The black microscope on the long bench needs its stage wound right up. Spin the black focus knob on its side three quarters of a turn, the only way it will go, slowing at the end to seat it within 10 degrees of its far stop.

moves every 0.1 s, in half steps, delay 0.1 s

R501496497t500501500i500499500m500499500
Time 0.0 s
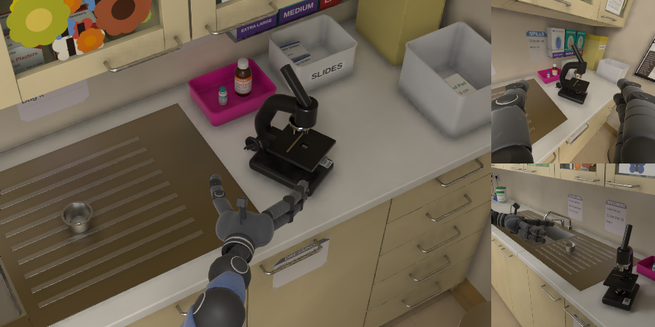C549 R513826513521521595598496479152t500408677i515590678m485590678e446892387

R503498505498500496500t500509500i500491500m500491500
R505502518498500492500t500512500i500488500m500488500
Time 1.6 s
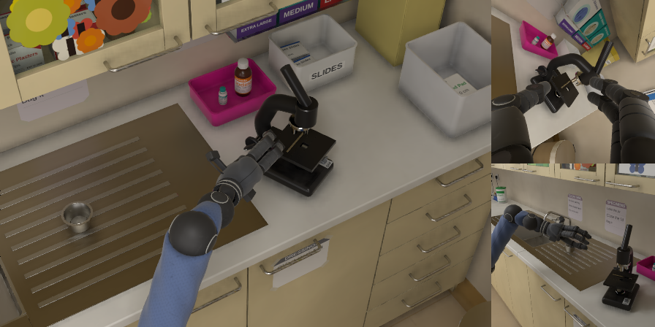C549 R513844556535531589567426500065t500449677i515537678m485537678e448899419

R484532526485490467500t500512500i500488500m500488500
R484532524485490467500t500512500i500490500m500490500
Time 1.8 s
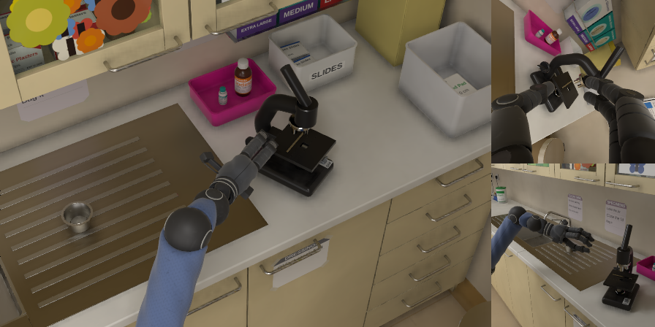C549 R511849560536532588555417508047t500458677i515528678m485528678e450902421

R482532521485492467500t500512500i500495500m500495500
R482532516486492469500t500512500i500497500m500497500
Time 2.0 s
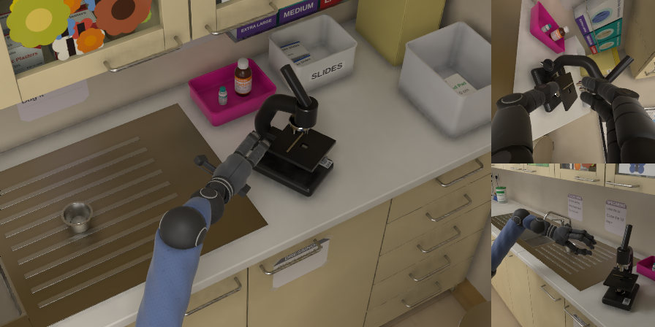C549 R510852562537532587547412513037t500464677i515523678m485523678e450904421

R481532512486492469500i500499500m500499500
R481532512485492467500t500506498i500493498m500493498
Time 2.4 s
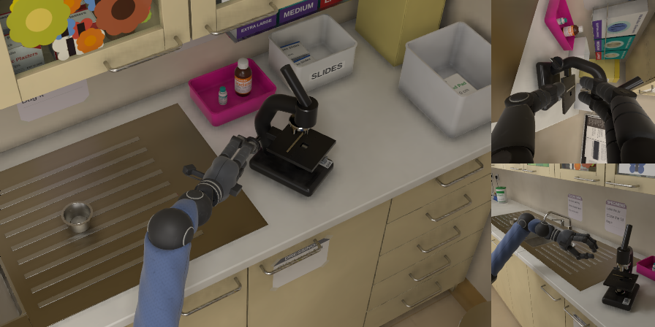C549 R505860566541533585523406525022t500475676i515519677m485519677e453911422

R480528508487494466500t500515495i500490497m500490497
R483528507487494466500t500502500i500499500m500499500
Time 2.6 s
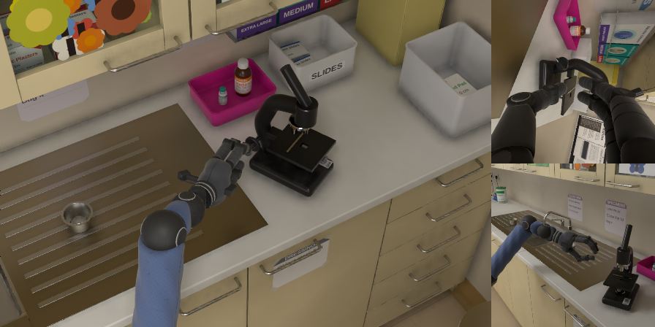C549 R503863567543532584511405531017t500479675i515518677m485518677e455914422

R482528505487494466500t500496502i500505501m500505501
R484526504487494466500
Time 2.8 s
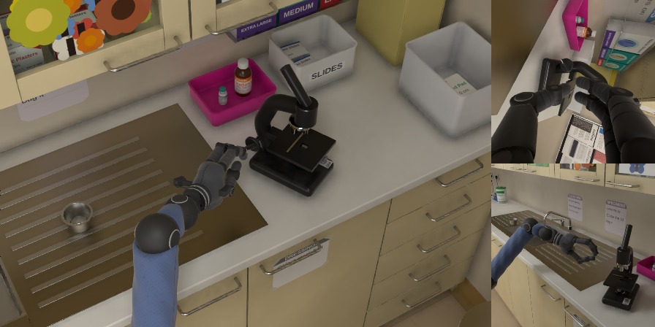C549 R501866568545531584498407535009t500483674i515515676m485515676e457918422

R481524503487494466500
R483522502487496466500
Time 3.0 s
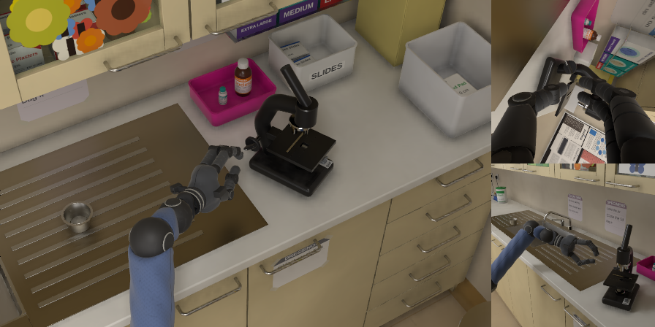C549 R498870569548528583482411541020t500478676i515520677m485520677e460923422

R485518501487496466500
R487518500487496466500
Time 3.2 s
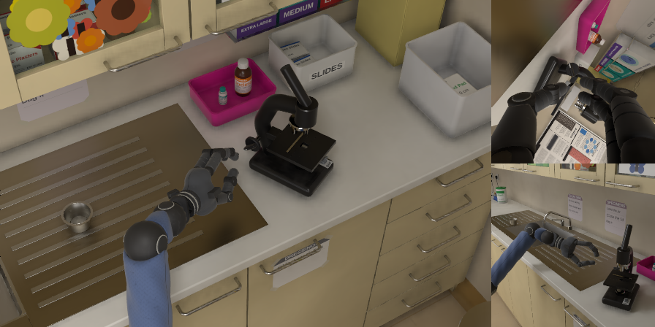C549 R497872569550527582473415544020t500478676i515521678m485521678e461925422

R489514501489496470500
R491512500490498473500
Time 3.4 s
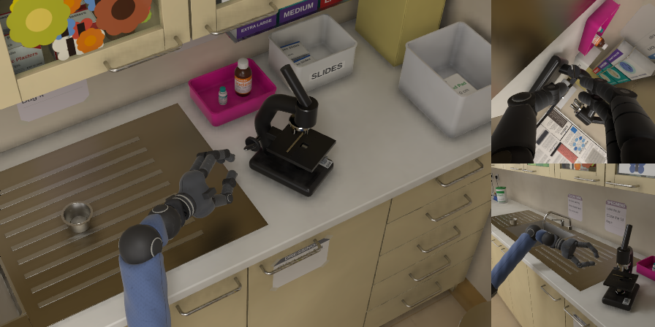C549 R495874569552525582462421548021t500478676i515521678m485521678e463928422

R495508498493498479500
R496504497493498483500
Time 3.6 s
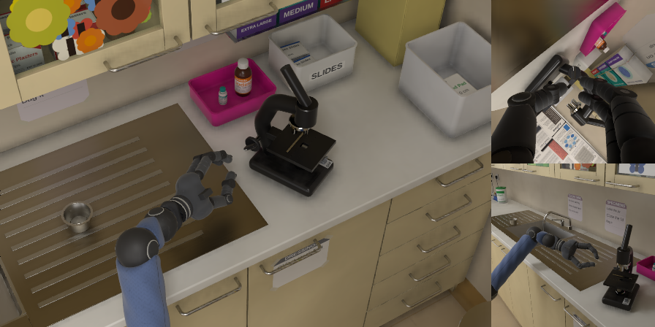C549 R494876570554522581454427550021t500478676i515521678m485521678e464930422

R499500498497500490500
R499498498
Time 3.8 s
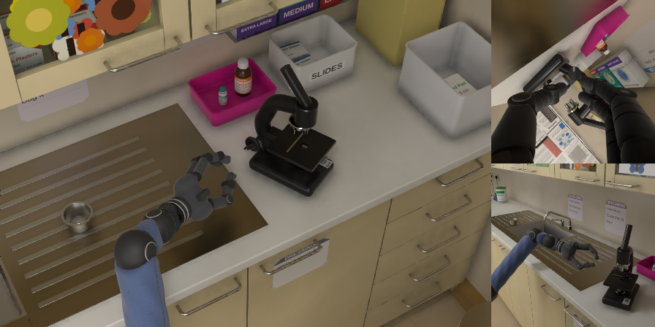C549 R494877570555521581450431552021t500478676i515521678m485521678e466932423

hold
hold
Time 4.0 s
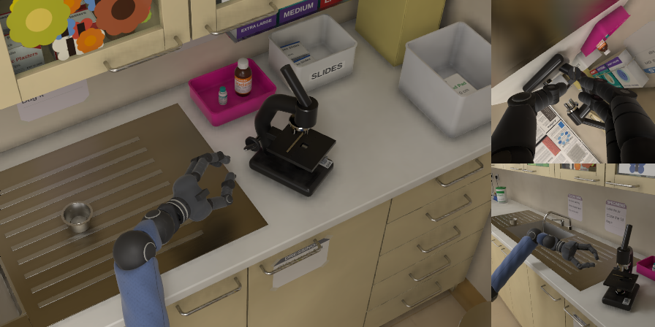C549 R494877570555521581450431552021t500478676i515521678m485521678e466932423

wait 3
R503492496
R503492494
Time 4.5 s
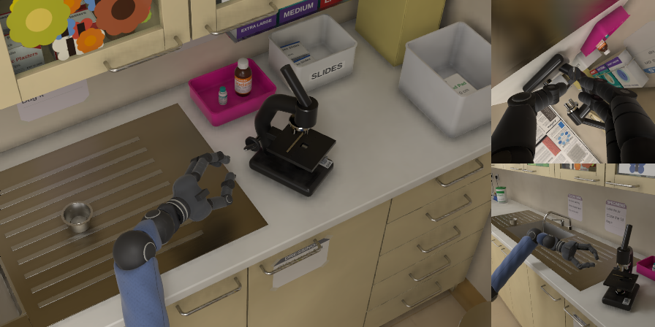C549 R494876570555521581450431552021t500478676i515521678m485521678e466932423

hold
hold
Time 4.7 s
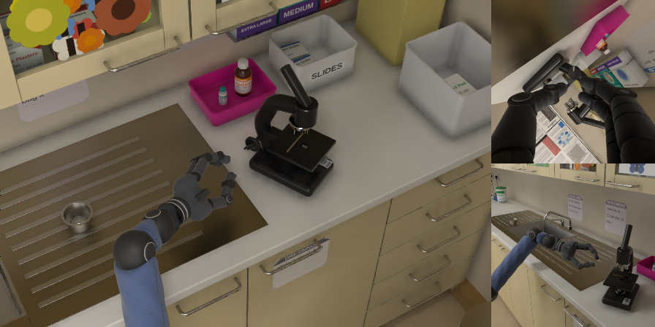C549 R494876569555521581450431552021t500478676i515521678m485521678e466932423

hold
R502496499
R503494501
R507492505e497494506
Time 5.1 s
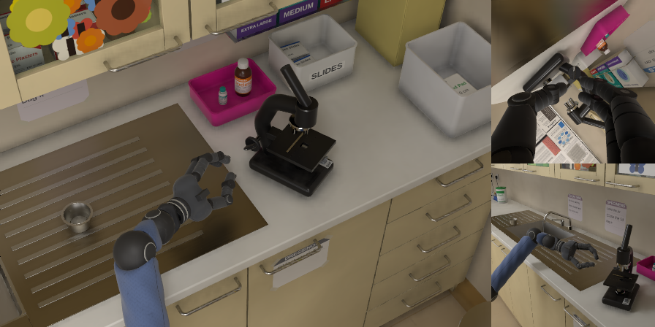C549 R494876569555521581450431552021t500478676i515521678m485521678e466932423

R512488510e492488502
R516486517502500499500e487480500
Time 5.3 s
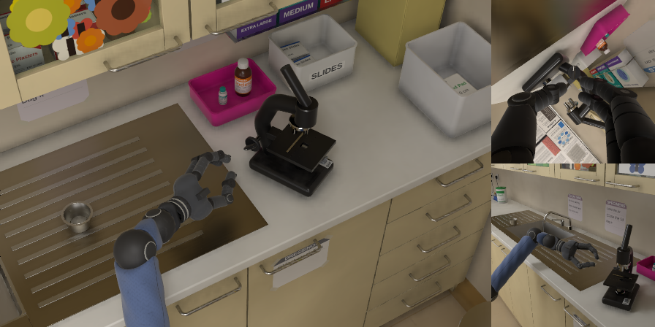C549 R494876570555521581450431552021t500478676i515521678m485521678e465931423

R520484521e484474499
R524482524503500501500e480470501
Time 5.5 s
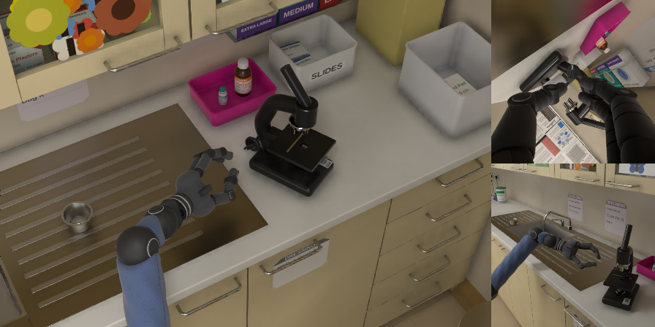C549 R496875572555520581450430551021t500478676i515521678m485521678e464929423

R527482526e478464500
R529482530504502500500e475460500
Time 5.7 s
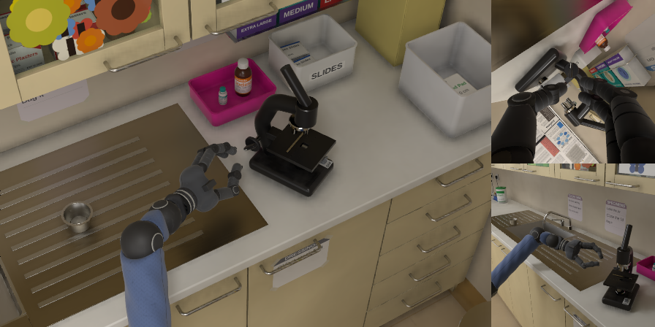C549 R498873575555520581450430551021t500478676i515521678m485521678e462926423

R533484532e474454498
R534486534504502498500e474450498
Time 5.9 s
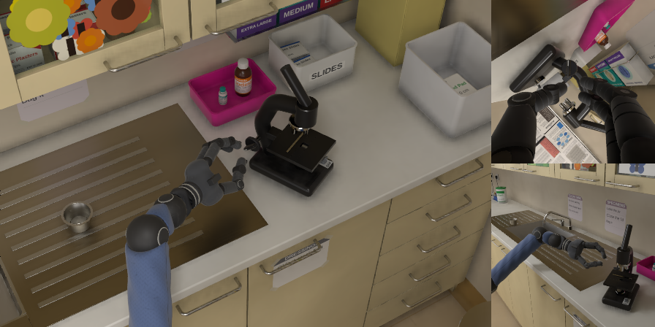C549 R501871578556519581450430551021t500478676i515521678m485521678e459921423

R535486531e474446498
R534490530504500498500e472442494
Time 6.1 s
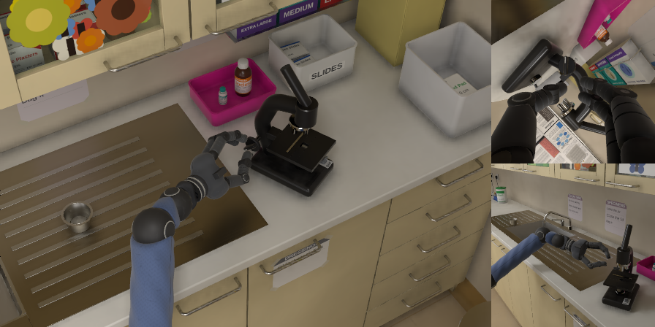C549 R506870584557518580451429551021t500478676i515521678m485521678e454912422

R533496528504500498500e471438493
R530500527504500498500e472436494
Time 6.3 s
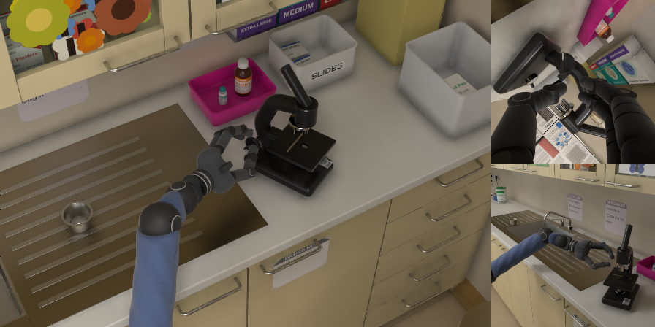C549 R509869586557517580450429550021t500478676i515521678m485521678e453909422

R528502524504500498500e475434495
R524506519504500498500e477430494
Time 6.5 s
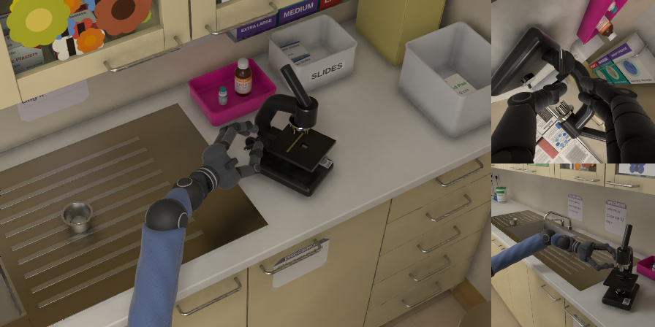C549 R512870590557516580450429550021t500478676i515521678m485521678e449901421

R518510513504500498500e478430489
R514512509503500496500e480432488
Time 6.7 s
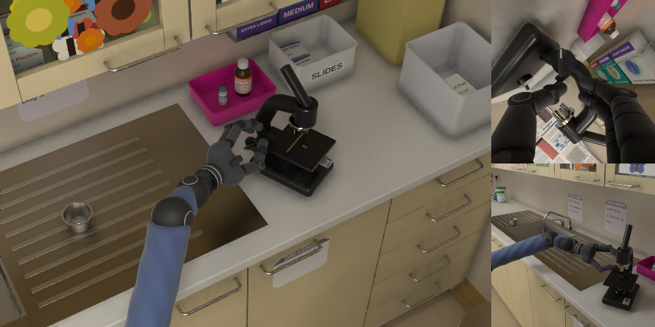C549 R515871592557515581450429549020t500479676i515521678m485521678e446893420

R513516507e482432491
R508516503503500496500t500495502e486434494
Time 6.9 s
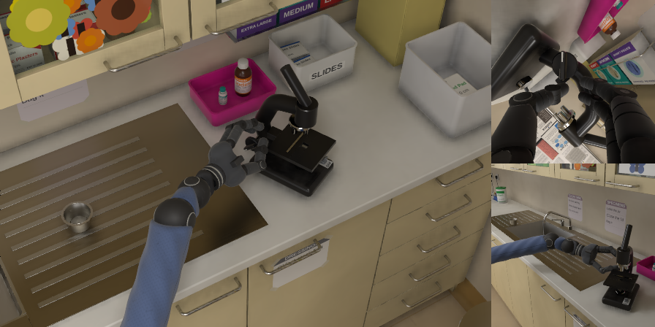C549 R515872594558514581449429549017t500481675i515521678m485521678e444885418

R504516500t500493503e487436489
R498516496504498498500t500493503e490438489
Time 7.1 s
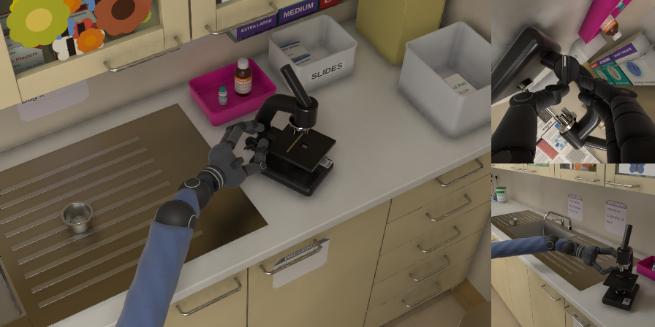C549 R515874594558513580449429549017t500482675i515521678m485521678e442877417

R491514491504496498500t500495502e492440489
R484512486t500500499e493446488
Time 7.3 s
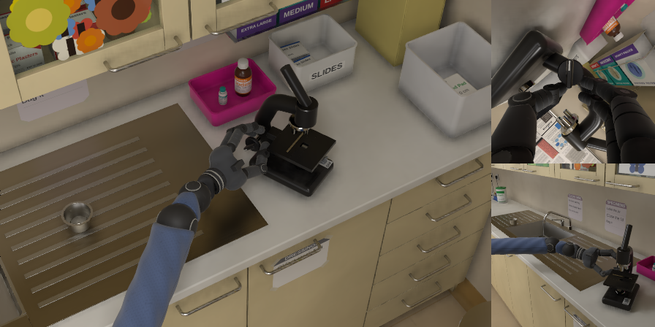C549 R516877594558512581448429548024t500476678i515522678m485521678e441866415

R481514485501498497500t500502499i500497500e495454487
R478514484501498497500i500493499e497458490
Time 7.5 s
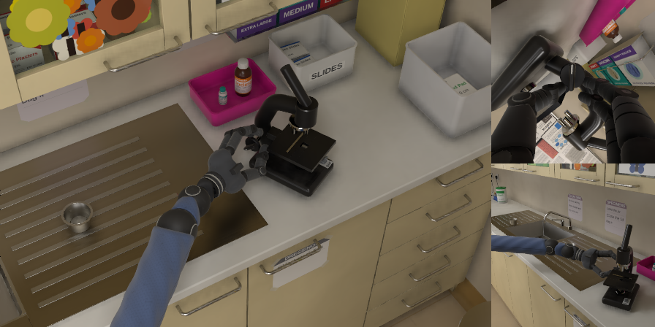C549 R515877593557511581448429547027t500475678i515527679m485521678e440863414

R478512484501496497500t500505499i500492498m500499500e494458489
R480510483t500510497i500488496m500496499e497462490
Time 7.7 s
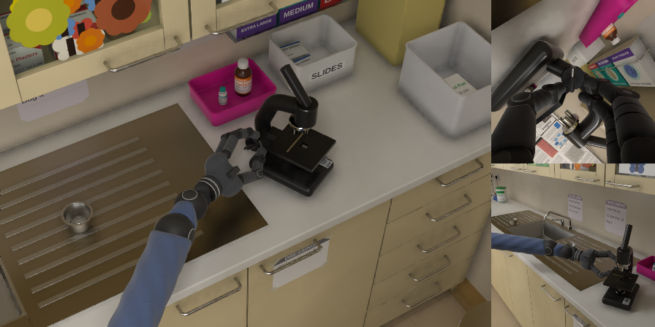C549 R511879592557510582446429546027t500475677i515528680m485521678e440855412

R485504485t500507498i500493497m500497499e498470496
R489500488502500499500t500498501i500499500m500501501
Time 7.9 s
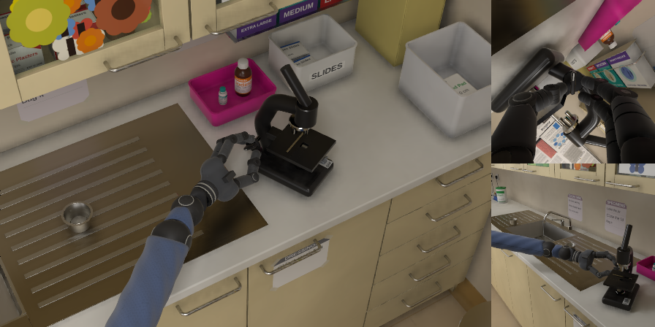C549 R509881590556510582445430545016t500482676i515520677m485519677e440852411

R490498489t500495501
R494500492
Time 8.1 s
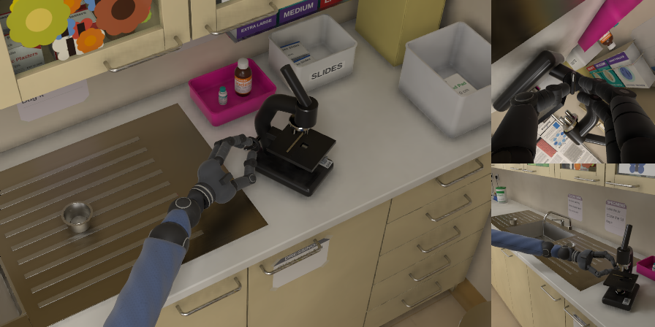C549 R508881589556509582445430545014t500482676i515519677m485519677e440851410

R497496495t500498500
hold
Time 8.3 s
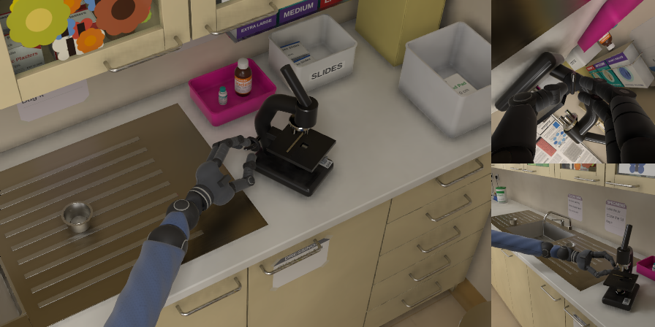C549 R507881589556509582445430545020t500478676i515521678m485520678e440852409

R501496497
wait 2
R502496499
R505498502500498500500
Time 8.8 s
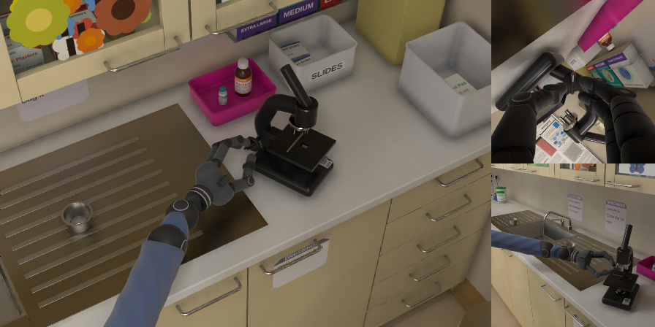C549 R507881589556509582445430545021t500478676i515521678m485520678e440852409

R506500503e501476520
R507498505
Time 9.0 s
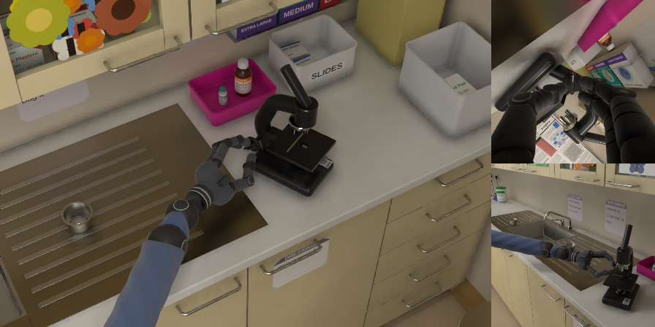C549 R507881589555509583445430545021t500478676i515521678m485520678e440852409

R507496505
R507498505
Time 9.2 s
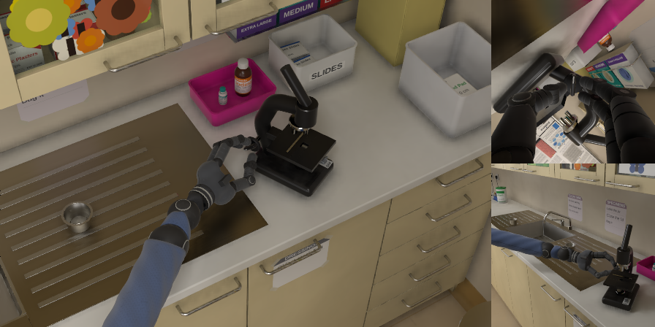C549 R508881590555509583444430544021t500478676i515521678m485520678e440849411

R505498506
R507496505
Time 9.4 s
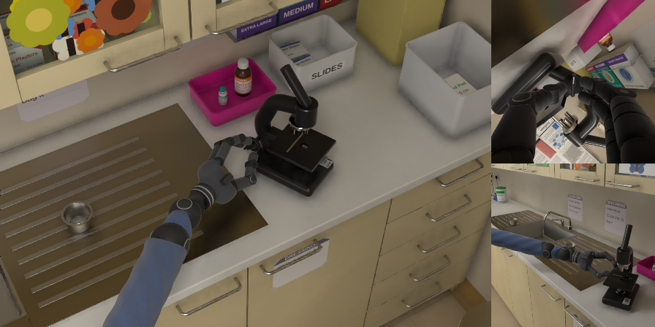C549 R509882591555509583444430544021t500478676i515521678m485520678e440849413

R507496505
R500496496
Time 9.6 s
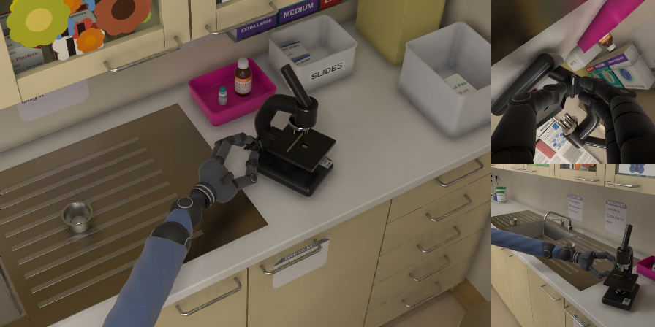C549 R509882592555509583444430544021t500478676i515521678m485521678e440849413

hold
hold
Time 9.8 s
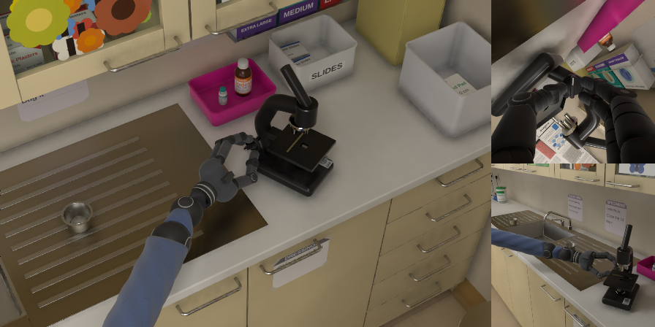C549 R509882592555509583444430544022t500478676i515522678m485521678e440849413

hold
hold
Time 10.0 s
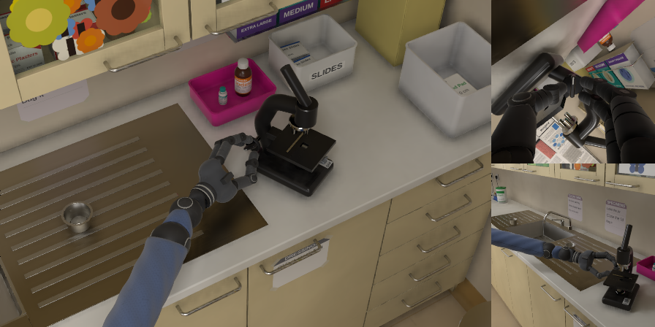C549 R509882591555509583444430545021t500478676i515521678m485521678e440849413

R501498497
R504496498
R506496499503500501500
R508496503
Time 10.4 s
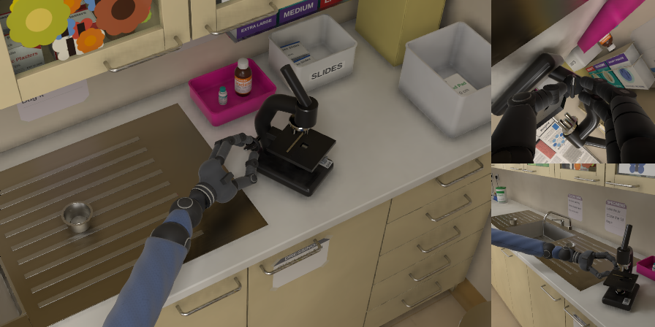C549 R509882591555509583444430544021t500478676i515521678m485521678e440849413

R501496497500500500500
hold
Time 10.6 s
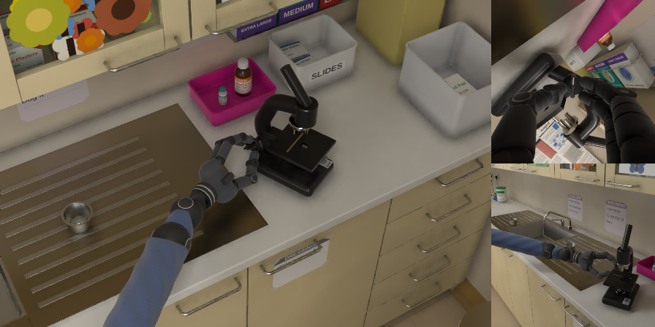C549 R509881592555508583444429544021t500478676i515522678m485521678e440850413

hold
hold
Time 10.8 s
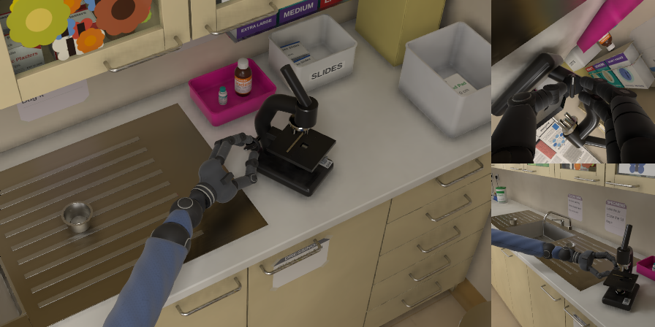C549 R509881591555508583444429544021t500478676i515521678m485521678e440850413

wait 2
R501500497t500503500i500496500m500496500
R501502497t500504500i500495500m500494500
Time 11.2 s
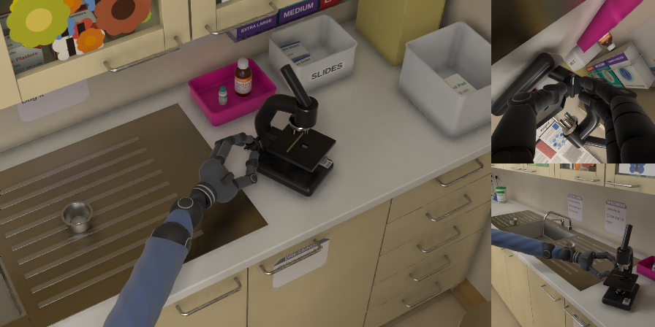C549 R509882591555508583444429544020t500478676i515521678m485521679e440850413

Rt500504500i500500499m500499499
R501500497502502504500t500504500i500501499m500499499
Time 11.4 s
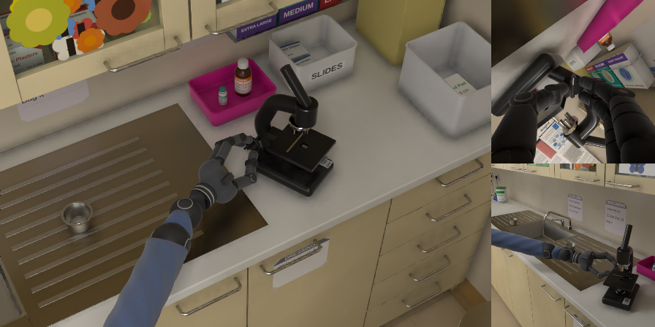C549 R509882591555508583444429544016t500481676i515519678m485521679e440850412

R501500497513504520500t500504500i500502500
R502498499526504541500t500504500e501480511
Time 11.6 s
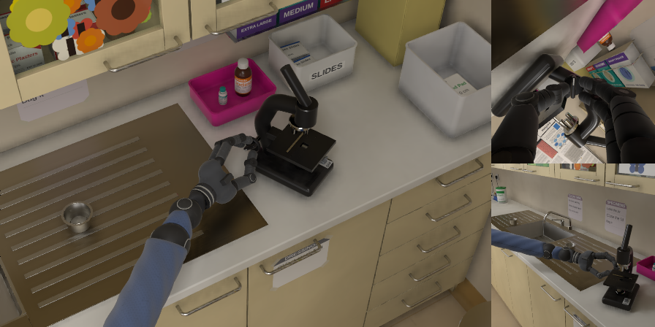C549 R508882591556508583450424541015t500484676i515520678m485522679e440850413

R504496498539506561500t500504500e503460519
R505494497550508578500t500502500
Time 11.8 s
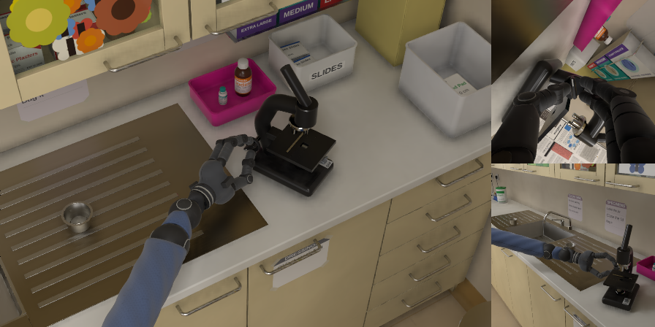C549 R509882591555508583468410530014t500485677i515521678m485522679e440845414

R502496499555508584500t500503498i500497499m500495498e506454524
R502494499556510586500t500504498i500496499m500494498
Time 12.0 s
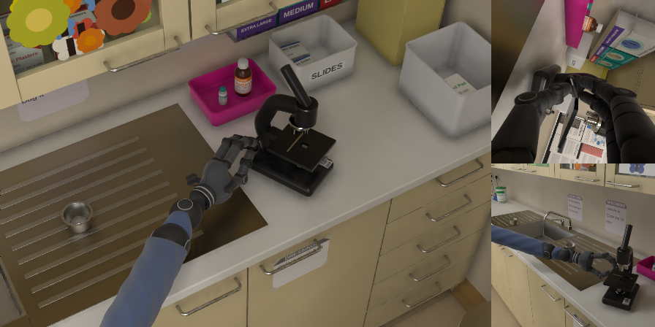C549 R509882591555508583490402517014t500485677i515521678m485523679e440843414

R502494499556510586500t500505498i500496499m500493498e508452523
R502494499555508584500t500506498i500496499e509456525
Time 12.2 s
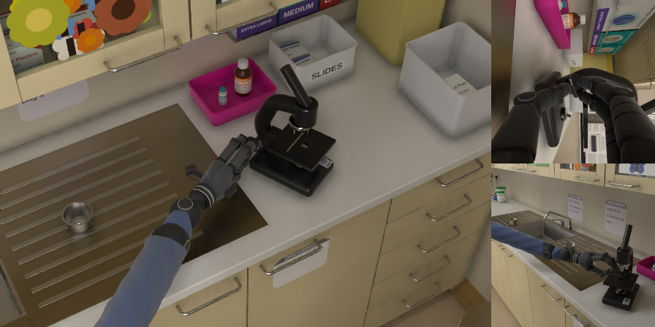C549 R509882591556508583530405490012t500486676i515518677m485521678e441835417

R501494497555508584500t500507497e510454528
R501494497555508584500t500508497i500497499m500494498
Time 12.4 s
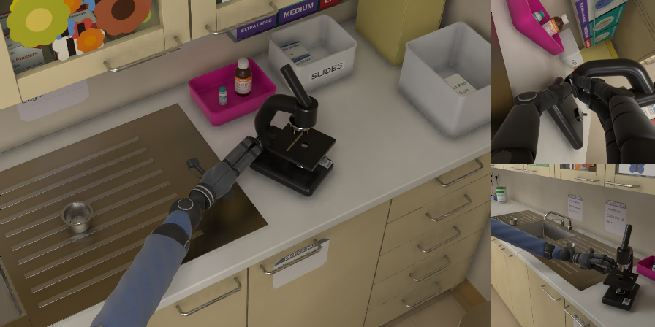C549 R509882591556508583550417475010t500486676i515516677m485520678e442832418

R504494498556508586500t500509497i500497499m500494498e512456527
R503494496556508586500i500497499e515454533
